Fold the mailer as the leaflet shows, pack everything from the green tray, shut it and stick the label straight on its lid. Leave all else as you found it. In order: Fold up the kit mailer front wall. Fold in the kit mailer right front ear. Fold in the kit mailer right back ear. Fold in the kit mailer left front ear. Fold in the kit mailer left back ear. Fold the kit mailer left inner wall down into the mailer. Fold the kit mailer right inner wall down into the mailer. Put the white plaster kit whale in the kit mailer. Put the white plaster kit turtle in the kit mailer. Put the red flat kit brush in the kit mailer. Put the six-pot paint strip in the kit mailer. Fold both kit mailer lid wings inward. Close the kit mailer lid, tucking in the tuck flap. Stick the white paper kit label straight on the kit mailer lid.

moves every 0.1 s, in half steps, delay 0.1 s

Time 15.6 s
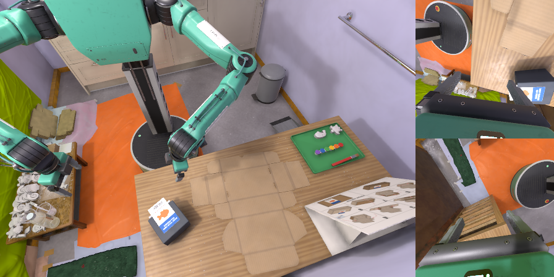C557 R365681324500600500497500600100e294584367 L460686340473596509524516404110e528625412

L510492471492516482500e477452463
L511492472491516484500e478452467
L513490474492514485500e482460476
L516488476494512486500e483466480
L515490481495510488500e482464478
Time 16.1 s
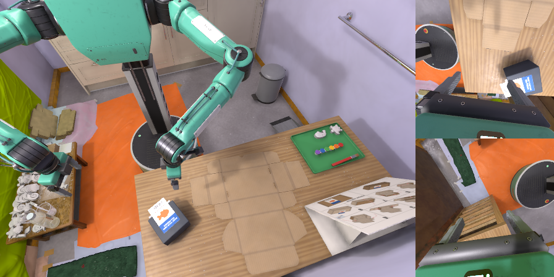C557 R365681324500600500497500600100e294584367 L463684331490599504510505401110e523612404

L512490484495508490500e486472485
L512492487495506490500e490478491
L509494492495506493500e489482488
L505496497498504496500e493490493
Le493496493
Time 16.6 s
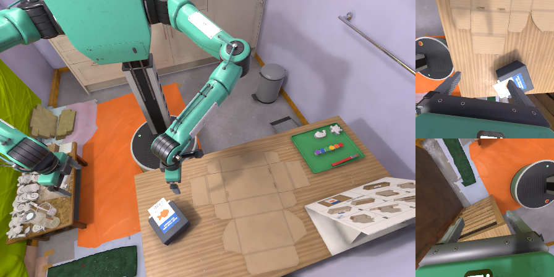C557 R365681324500600500497500600100e294584367 L467681327499600500503500400110e520605401

L500500500
hold
hold
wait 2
L500500503
L500500506
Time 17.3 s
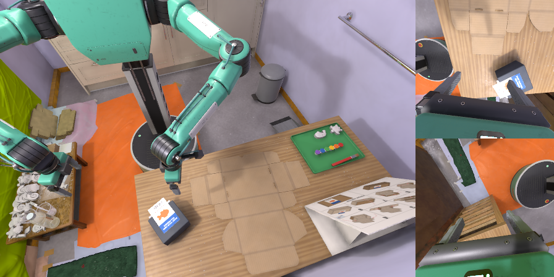C557 R365681324500600500497500600100e294584367 L467681326500600500502500400110e520604400

hold
hold
hold
L499502501500500500460
L499502501500500500460
L500500503500500500466
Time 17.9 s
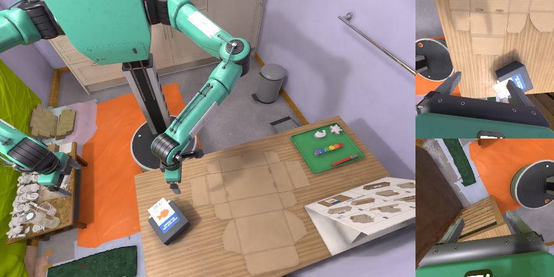C557 R365681324500600500497500600100e294584367 L467681326500600500502500400098e520604400

L500500503
hold
hold
hold
hold
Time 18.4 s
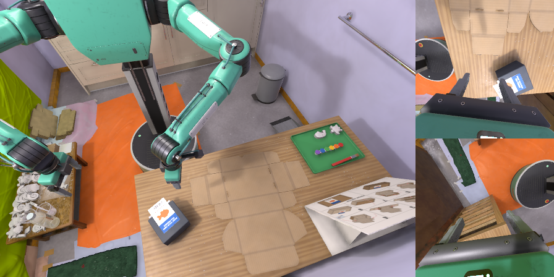C557 R365681324500600500497500600100e294584367 L467681326500600500502500400064e520604400

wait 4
R499502504
hold
hold
hold
B500502500
B502508502
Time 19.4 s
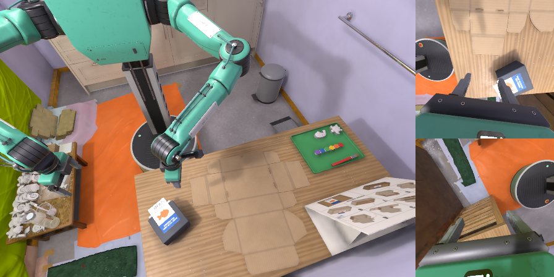C557 R365681324500600500497500600100e294584367 L467681326500600500502500400064e520604400

B505516504
B508526505
B510535507
B512543509
B513549511
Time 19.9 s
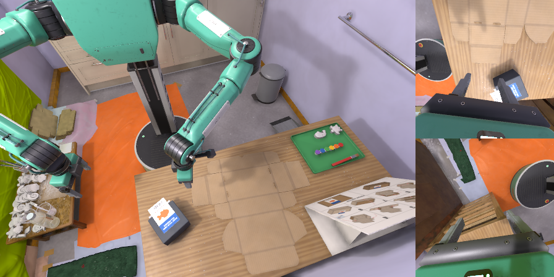C557 R378681322501600500496500600100e308584364 L480681326500600500504500400064e533604401

B515555512
B516560513
B517563513
B517565514
B517566514
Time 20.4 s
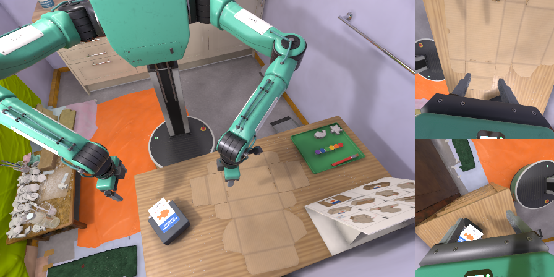C557 R418681319500600500491500600100e345584357 L520681328500600500508500400064e568604405

B518565514
B518563513
B517559512
B515555512
B513550512
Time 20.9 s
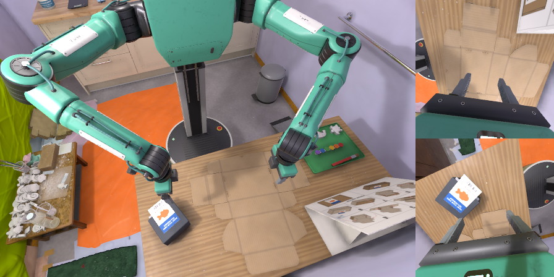C557 R462681317500600500487500599100e383584353 L563681331500600501513501401064e605603408

B511543510
B510536508
B508527506
B505517503
R493502502 B502508502
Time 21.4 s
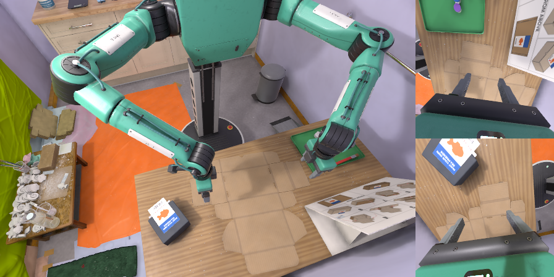C557 R492681318500600500483500599100e411584351 L592681335499600500517500401064e631603413

hold
hold
hold
hold
hold
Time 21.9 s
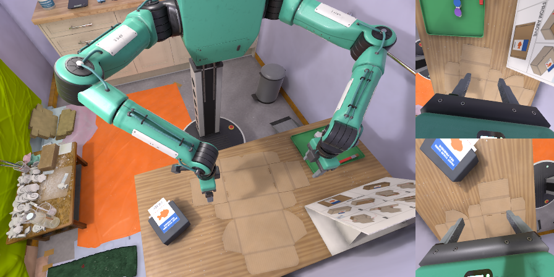C557 R494681318500600500482500598100e414584350 L594681336500600500517500402064e633603414

hold
hold
hold
hold
R491546508504500501500 L496546502503500500500
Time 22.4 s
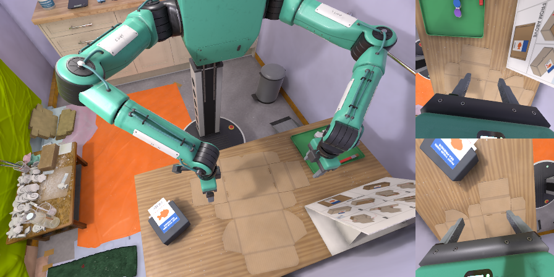C557 R494681318500600500482500598100e414584350 L594681336500600500517500402064e633604414

R485592514509500502500 L494592500507500501500
R482614514509500502500e547558483 L493612499510502501500
R484608512509502502500e552552484 L493606496508502500500
R485600514507502501500 L494598500506500500500
R488588511504500501500e534570495 L495588503504500501500e478550494
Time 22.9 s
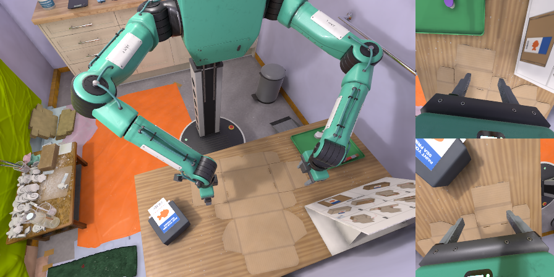C557 R491703321498600507483493598100e418596348 L593703335499600507516507402064e627616410

R493574507e532564497 L495572503503500500500
R495562503 L497558500
R497544500 L499542501
R497528503 L497528503
R496514510 L493512510
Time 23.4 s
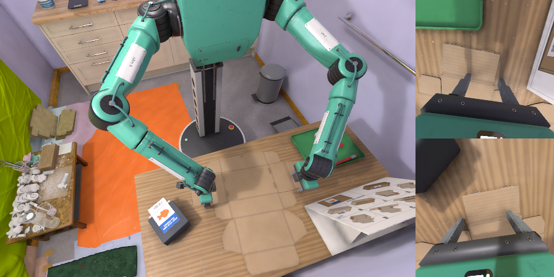C557 R490721322497600509483491598100e421611348 L593721335499600509517509402064e620626408

R495506517 L493506520
R493506523 L493506529
R492506527503498500500 L491506537503498500500
R489506536503494500500 L487506553503496500500
R488506543503492500500e515492495 L485506567503494500500e543496539
